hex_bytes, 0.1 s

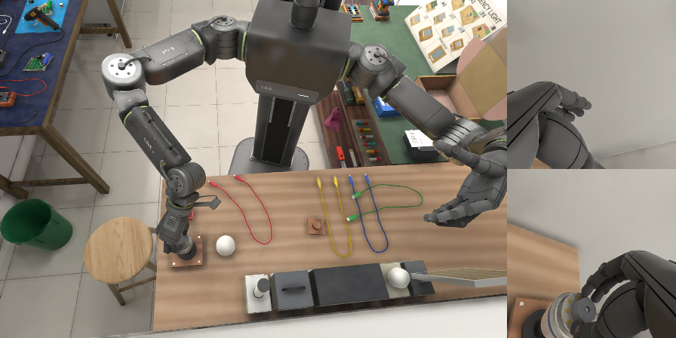R -151 758 192, 0 100 0, -43 -1 -90, 28, tips 13 19 104, 20 59 105, 5 60 105, -8 34 48, -19 35 43. L 280 335 171, -99 -10 7, 10 -33 94, 81, tips 13 10 103, 18 -89 104, 3 -89 105, -11 -90 102, -24 -88 86. Base. Camera 898, 5 88 48, 100 -6 0

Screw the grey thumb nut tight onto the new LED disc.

800800800800800800992800800800800800800800800800800800800800800800800800800800800800000800800800800800800800800800800800800800800800800800800
